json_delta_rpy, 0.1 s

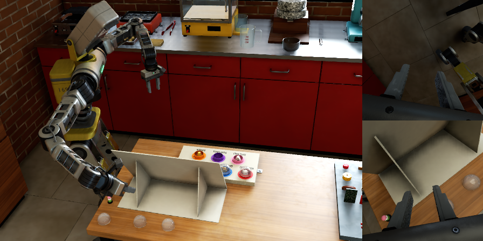R 267 -632 997, 48 51 -72, 73 -69 0, 35. L 330 172 973, 0 0 -100, -82 -57 0, 45. Base. Camera 514 -1775 2034, -2 84 -55, 100 -2 -7

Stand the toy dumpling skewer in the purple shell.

{"right": {"position": {"x": -15.5, "y": 11.3, "z": -14.3}, "rotation": {"roll": -0.6, "pitch": 0.6, "yaw": 0.3}}}
